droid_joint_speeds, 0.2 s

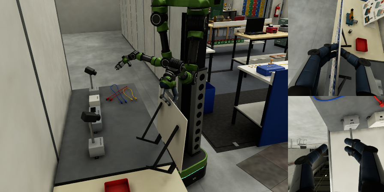R joints 62 -18 119 -8 -38 -105, 348 -586 232, 76 -31 -57, 37 93 0, 44, tips 0 -31 145, 12 29 147, -12 29 147. L joints 31 14 112 11 -66 118, 576 568 368, 28 65 -71, 95 -30 10, 0, tips 0 13 143, 12 -1 144, -12 -2 144. Torso joints 816. Base. Camera 1236 1375 899, -47 -77 -42, -84 53 -3

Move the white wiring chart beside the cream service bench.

[-0.01, 0.00, 0.00, -0.01, 0.00, 0.01, 0.65, 0.000, 0.000, 0.000, 0.000, 0.000, 0.000, 0.000, 0.000, 0.000, -0.11, 0.05, -0.17, -0.15, 0.10, 0.06, 1.00, 0.000, 0.000, 0.000, 0.000, 0.000, 0.000, 0.000, 0.000, 0.000, 0.000, 0.000, 0.000, 0.00]
